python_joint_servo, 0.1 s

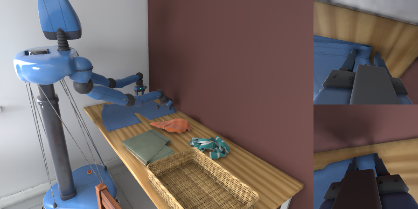R joints -14 53 38 -7 -53 11, 828 -47 20, 62 6 -78, 9 -100 0, 48. L joints 13 54 43 0 -98 81, 699 357 15, 0 0 -100, 100 6 0, 55. Torso joints 530. Base. Camera -128 -1488 805, 44 80 -39, 87 -48 0
right.servo_j([-0.249, 0.929, 0.659, -0.122, -0.929, 0.201])
right.gripper.move(0.048)
left.servo_j([0.224, 0.949, 0.754, -0.001, -1.704, 1.407])
left.gripper.move(0.055)
torso.move(0.530)
base.move(0.000, 0.000, 0.000)

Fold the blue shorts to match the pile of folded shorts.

right.servo_j([-0.249, 0.935, 0.640, -0.121, -0.922, 0.202])
left.servo_j([0.224, 0.950, 0.744, -0.001, -1.697, 1.408])
